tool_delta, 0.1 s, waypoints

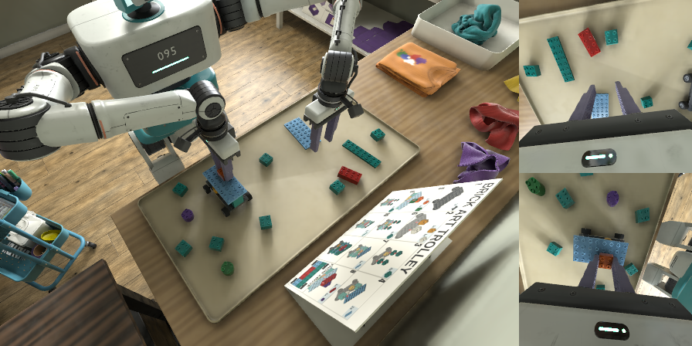R -127 660 435, -1 100 0, -62 0 78, 30. L 152 666 533, 0 100 0, -78 0 -62, 48. Base. Camera 761, -4 84 54, 100 5 0

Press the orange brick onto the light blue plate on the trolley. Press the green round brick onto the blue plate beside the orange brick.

R501501507499499501470 L501500501500500500500 B500500500
